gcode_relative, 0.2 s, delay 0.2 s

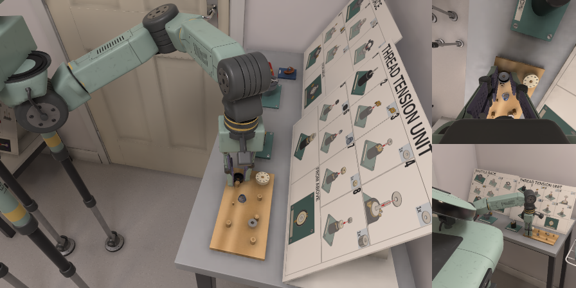R 697 -179 31, 0 0 -100, 100 -2 0, 23. Camera 642 -589 529, 1 71 -70, 100 -4 -2

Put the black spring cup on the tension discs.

G91 G1 X1.4 Y2.8 Z27.3 A0.0 B0.0 C0.0 S18.0
